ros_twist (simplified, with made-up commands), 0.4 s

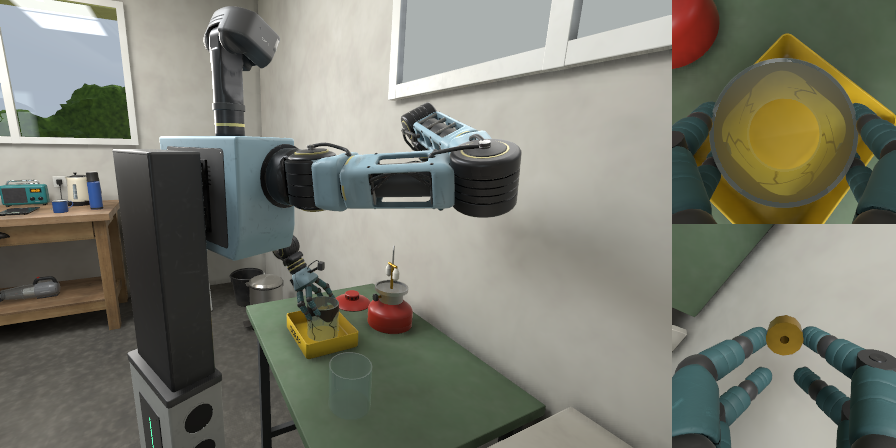R 479 -304 470, 56 -10 -82, 76 45 46, 23, tips 18 -19 132, 19 20 131, -19 16 130, -19 -18 131. L 352 18 101, 17 -55 -82, -95 -30 0, 94, tips 19 54 131, 19 -55 132, -19 -52 132, -19 52 132. Base. Camera -348 -670 600, 72 65 -23, 67 -74 2

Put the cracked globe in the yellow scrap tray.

right_twist: {linear: {x: 0.000, y: 0.000, z: 0.000}, angular: {x: 0.00, y: 0.00, z: 0.00}}
right_gripper: {position: 0.008}
right_thumb: {thumb_x: 0.000, thumb_y: 0.000, thumb_z: 0.000}
right_index: {index_x: 0.000, index_y: 0.000, index_z: 0.000}
right_middle: {middle_x: 0.000, middle_y: 0.000, middle_z: 0.000}
right_ring: {ring_x: 0.000, ring_y: 0.000, ring_z: 0.000}
left_twist: {linear: {x: 0.000, y: 0.001, z: -0.009}, angular: {x: 0.01, y: -0.01, z: 0.00}}
left_gripper: {position: 0.079}
left_thumb: {thumb_x: 0.000, thumb_y: -0.003, thumb_z: 0.001}
left_index: {index_x: 0.000, index_y: 0.003, index_z: -0.001}
left_middle: {middle_x: 0.000, middle_y: -0.003, middle_z: 0.002}
left_ring: {ring_x: 0.000, ring_y: 0.000, ring_z: 0.000}
cmd_vel: {linear: {x: 0.000, y: 0.000}, angular: {z: 0.000}}
